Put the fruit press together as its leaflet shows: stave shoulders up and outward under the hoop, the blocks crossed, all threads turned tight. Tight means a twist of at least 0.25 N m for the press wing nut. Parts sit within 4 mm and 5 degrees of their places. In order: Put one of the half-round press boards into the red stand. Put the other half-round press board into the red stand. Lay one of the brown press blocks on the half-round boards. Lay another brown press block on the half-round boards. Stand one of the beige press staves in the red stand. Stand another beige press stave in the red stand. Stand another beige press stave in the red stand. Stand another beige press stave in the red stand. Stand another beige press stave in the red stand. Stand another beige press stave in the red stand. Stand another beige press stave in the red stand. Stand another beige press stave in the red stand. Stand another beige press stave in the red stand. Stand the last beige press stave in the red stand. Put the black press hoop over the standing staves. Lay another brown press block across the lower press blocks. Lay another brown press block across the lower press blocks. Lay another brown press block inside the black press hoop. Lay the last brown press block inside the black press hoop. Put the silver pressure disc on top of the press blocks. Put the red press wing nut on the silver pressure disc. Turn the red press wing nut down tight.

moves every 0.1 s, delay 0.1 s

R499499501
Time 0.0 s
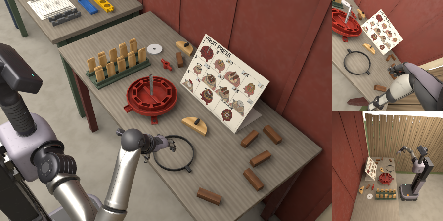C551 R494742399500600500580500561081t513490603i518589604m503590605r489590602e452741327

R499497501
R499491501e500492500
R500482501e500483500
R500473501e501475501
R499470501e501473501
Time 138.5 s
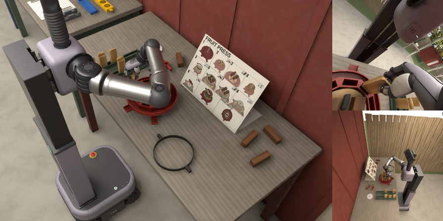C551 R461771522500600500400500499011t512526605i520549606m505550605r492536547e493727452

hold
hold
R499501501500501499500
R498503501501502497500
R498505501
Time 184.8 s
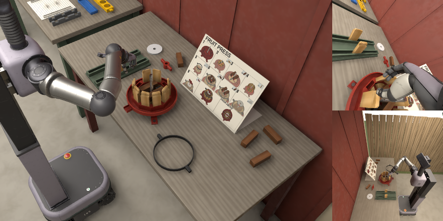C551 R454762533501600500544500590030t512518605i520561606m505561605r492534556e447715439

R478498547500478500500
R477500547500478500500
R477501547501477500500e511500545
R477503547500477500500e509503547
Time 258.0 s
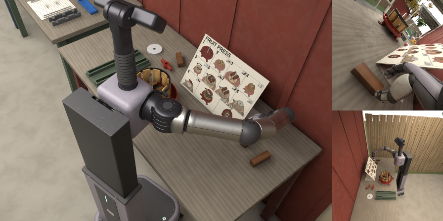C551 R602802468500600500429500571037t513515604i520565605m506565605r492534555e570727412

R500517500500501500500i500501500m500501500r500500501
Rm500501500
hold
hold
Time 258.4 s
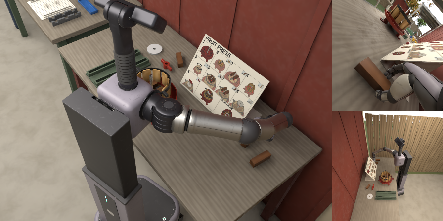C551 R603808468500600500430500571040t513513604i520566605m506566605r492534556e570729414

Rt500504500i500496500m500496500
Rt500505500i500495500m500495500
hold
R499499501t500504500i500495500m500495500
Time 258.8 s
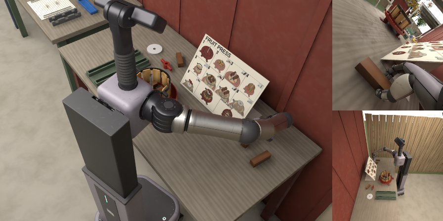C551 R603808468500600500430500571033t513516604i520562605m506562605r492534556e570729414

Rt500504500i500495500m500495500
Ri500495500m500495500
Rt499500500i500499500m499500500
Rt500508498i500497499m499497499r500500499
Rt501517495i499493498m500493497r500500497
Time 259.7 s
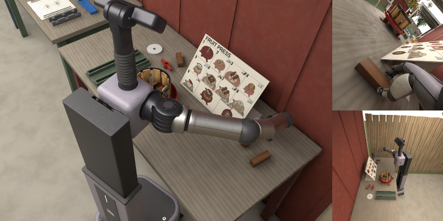C551 R603808468500600500430500571025t513520604i520558605m505558605r492534552e570729414

Rr500500498
hold
Rr500500498
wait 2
R499482500r500501498
R499464500500499500500
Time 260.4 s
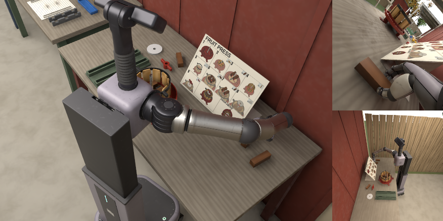C551 R603807468500600500430500571025t513520604i520557605m505558605r492534549e570729413

R498446501500497500500e497482482
R495438502500493500500e497483484
R488435506500489500500t502522493r500501499
R481436510500486500500
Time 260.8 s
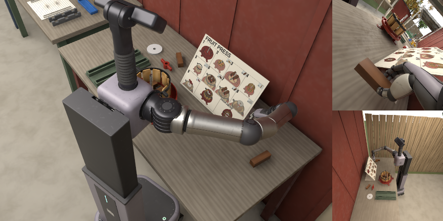C551 R601787469500600500425500566025t513520604i520557605m505558605r492535548e569722407

R472440515500484500500
R464445519500483500500
R457451522499483501500
R453456525499483501500
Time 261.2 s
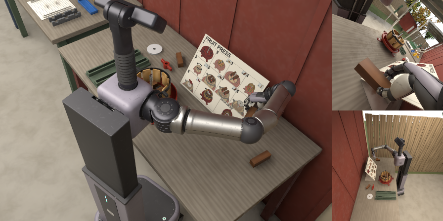C551 R590767475500600500413500550025t513520604i520557605m505558605r492536547e569717406

R450461527499483501500
R448465528500483500500e503489517
R445469529500483500500e503491520
R444472529500483500500
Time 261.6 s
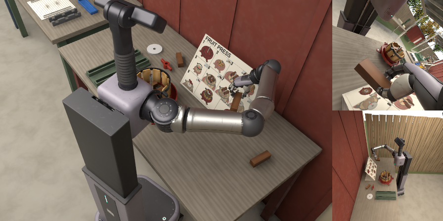C551 R573755484501600500405501531025t513520604i520557605m505558605r492536547e569713412

R442476530500482501500
R442478531500482501500
R441481532500483501500
R441483532500483500500
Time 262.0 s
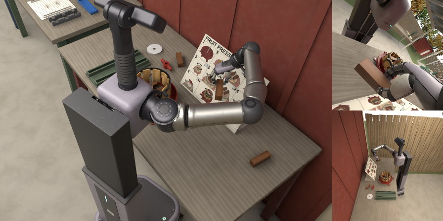C551 R553747495500600500400500510025t513520604i520557605m505558605r492536547e570708423

R440486531500483500500e495489544
R439489531501483500500
R439492532501483501500
R439494532500483501500
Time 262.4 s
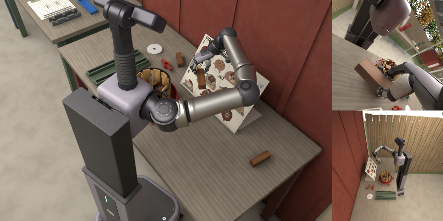C551 R535743505501600500400501492025t513520604i520557605m505558605r492536547e568705435

R439496532500483500500
R439499532500483500500e474496556
R439502532501483500500e470500555
R439507532500483500500e465505555
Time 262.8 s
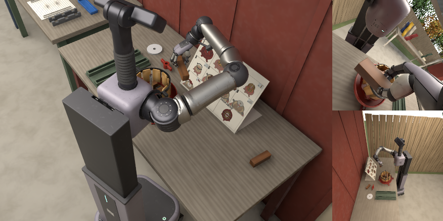C551 R511742517500600500405500468025t513520604i520557605m505558605r492536547e558701460

R440512531500484500500
R442519530500484500500
R448528527501484500500
R457538522501484500500
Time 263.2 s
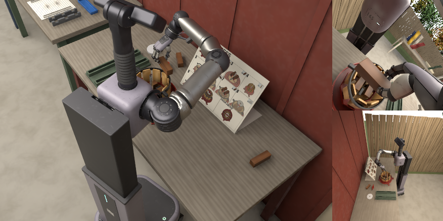C551 R491748528500600499413500450025t513520604i520557605m505558605r492536547e544704478

R472548514501487500500
R485554507501492500500
R494549502501496500500
R498538500
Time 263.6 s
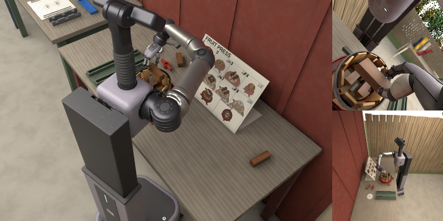C551 R484766532500600500420500440025t513520604i520557605m505558605r492536547e536713485

R500521499
R500509499500500500500
hold
R499500499
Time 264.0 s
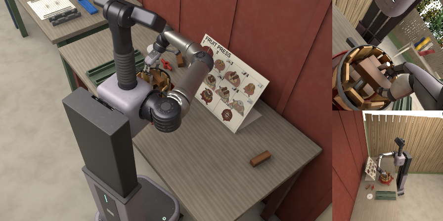C551 R484772532500600500420500440025t513520604i520557605m505558605r492536547e535716485

hold
Ri498488496m500490497r500501500
hold
hold
R500500499
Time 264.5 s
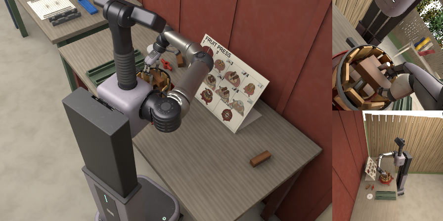C551 R484772532500600500420500440025t513520604i519557605m505557605r492537547e535716485

Re502505499
hold
R499499499
hold
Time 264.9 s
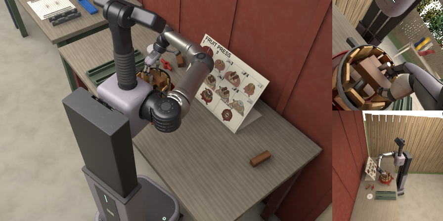C551 R484772532500600500420500440025t513520604i519557605m505557605r492537547e536717485

hold
R500503500497499500500
R500508501495499500500
R500513501495499500500
R499515500
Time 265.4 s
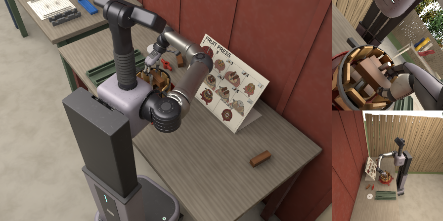C551 R484773532500600497421498439025t513520604i519557605m505557605r492537547e535718486

R499515499
R499514499
R499512499
R499509500
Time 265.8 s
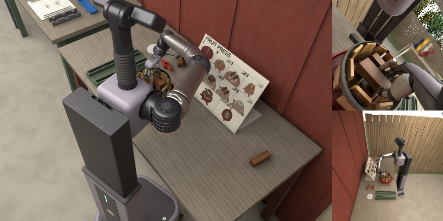C551 R484778532500600495421497439025t513520604i519557605m505557605r492537547e533721487

R499506500
R500504500
R500502499
R500501499
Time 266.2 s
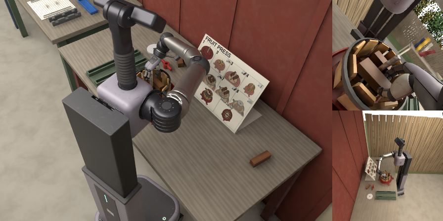C551 R484781532500600495421497439025t513520604i519557605m505557605r492537547e533723487

hold
R499500499
hold
hold
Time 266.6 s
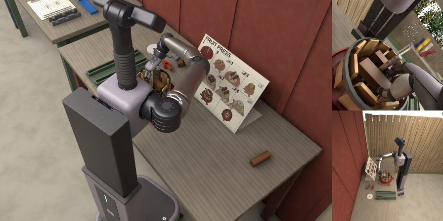C551 R484782532500600495421497439025t513520604i519557605m505557605r492537547e533723487

Rt501511498i499494499m500495499
Rt500501500i500500501m500499500
Rt500499500i500501500m500501500
Rt500498500i500502500m500503500
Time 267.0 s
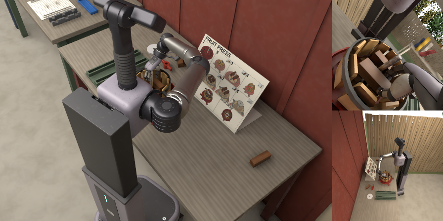C551 R484782532500600495421497439027t513519604i519559606m505558605r492537547e533723487

Rt500497499i500504499m500504499
Rt500497500m500503500
Rt500497500i500502500m500502500r500499501
Rt500499500r500499504
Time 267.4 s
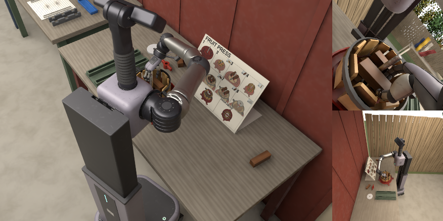C551 R484782532500600495421497439034t512515604i519562605m505562605r492536547e533723487

Rm500501500r500499504
Rr500499505
Ri501501500r500499504
Rr500499504
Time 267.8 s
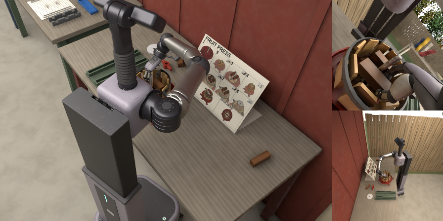C551 R484782532500600495421497439035t512515604i519563605m505563605r492535553e533723487

hold
hold
R499483500
R499466500t500496500i500504500m500505500
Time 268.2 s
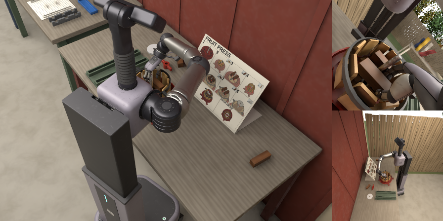C551 R484781532500600495421497439035t512515604i520563605m505563605r492534555e533722487

R500449500
R501443499
R508448496500503500500m500501500e510475492
R517458493500507500500e519482487
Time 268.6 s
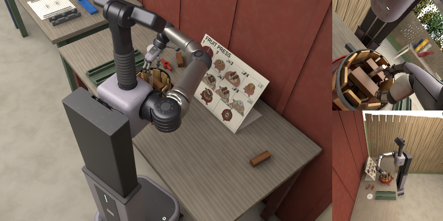C551 R484765532500600495421497439043t512512604i520567605m505568605r492534555e534715486

R534473488500512500500
R549485483500515500500
R558495479500518500500
R561501476500519500500
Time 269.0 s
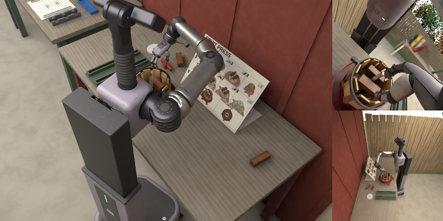C551 R500756527499600496412497453043t512512604i520567605m505568605r492534555e548708475

R560504475500519500500
R560506475500518500500e537504449
R559508473500518499500e532506450
R558510472500519499500
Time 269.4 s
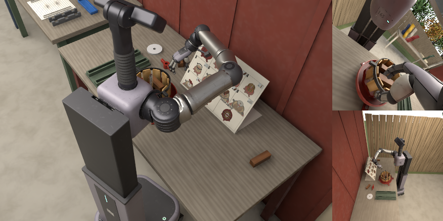C551 R521758518498600496403497475043t512512604i520567605m505568605r492534555e562709458

R557511470500519499500
R555511469500518500500
R554512468500518500500
R553513466500519499500
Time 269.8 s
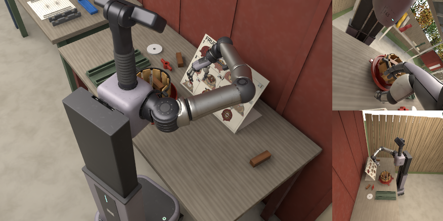C551 R541762508498600497400497497043t512512604i520567605m505568605r492534555e569711440

R552514464500519499500e508512451
R551514463500519499500
R550515462500518499500
R549515461500518499500
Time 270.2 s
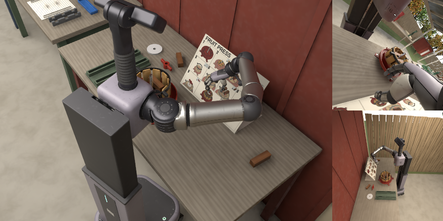C551 R560767495498600498402498520043t512512604i520567605m505568605r492534555e571715422

R548516459500519499500
R546517458500519499500
R545517456500519499500
R544518455500518499500
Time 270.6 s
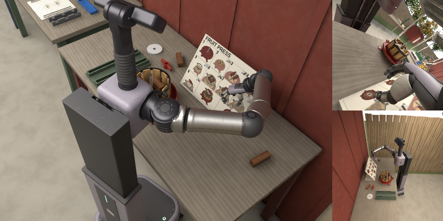C551 R577773480498600499409499542043t512512604i520567605m505568605r492534555e569718408

R542519455500518499500
R541520454500519499500
R539521453500519499500
R538522452500519499500
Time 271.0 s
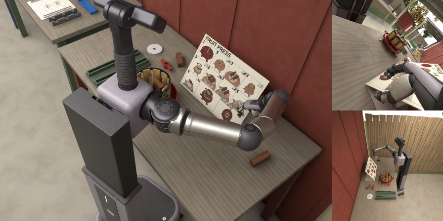C551 R592780464498600500421499562043t512512604i520567605m505568605r492534555e566720398

R537524452500518499500
R536526453499518499500
R533529455499518499500
R529532459499518499500
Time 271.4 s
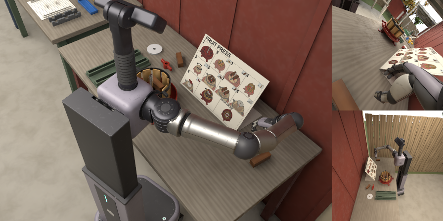C551 R605790447499600500437499578043t512512604i520567605m505568605r492534555e564723393

R520531471500514499500
R511527483500509499500
R504517494
hold
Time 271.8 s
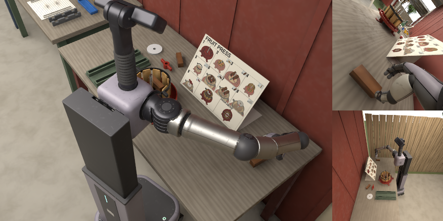C551 R610799439499600500448499585043t512512604i520567605m505568605r492534555e564724394

hold
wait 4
R499499502
hold
hold
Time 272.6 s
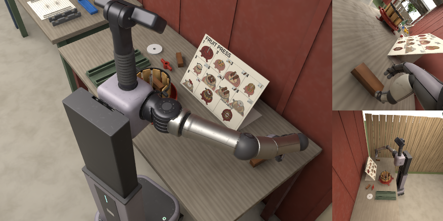C551 R611800440500600500448500585043t512512604i520567605m505568605r492534555e564725395

hold
R499508501t500501500i500499500
R500516500500501499500m500498500
R500521500
R500519500m500499500
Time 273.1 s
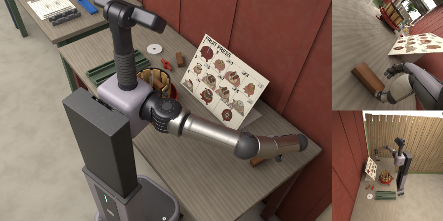C551 R611803440500600500448500586042t512512604i520566605m505567605r492534555e565726397

R499512500
R499505501
hold
hold
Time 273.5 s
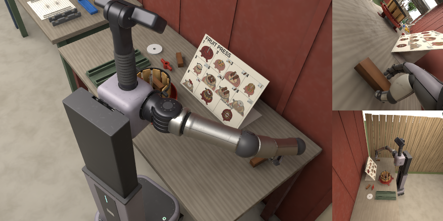C551 R611808440500600500449500586041t512512604i520566605m505566605r492534555e566727398

hold
Rt500505500i500495500m500495500
hold
Ri500495500m500495500
Rt500503500i500495500m500495500
